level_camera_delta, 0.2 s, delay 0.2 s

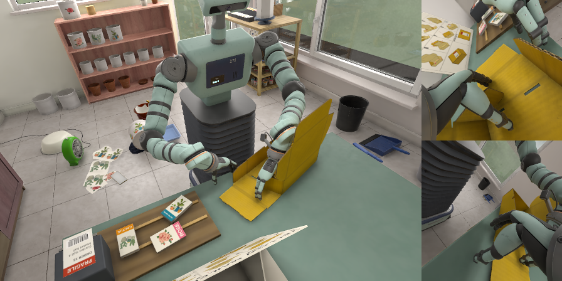R -12 658 648, 6 100 4, 82 -7 57, 66, tips 13 0 105, 18 79 106, 4 79 105. L 130 664 593, 7 99 9, 64 -11 76, 81, tips 12 10 103, 18 -89 104, 3 -89 105. Base. Camera 1467, -5 60 80, 100 9 0

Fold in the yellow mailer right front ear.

R523501471t500500500i500500500m500500500 L501511499499500500500t500500500i500500500m500500500
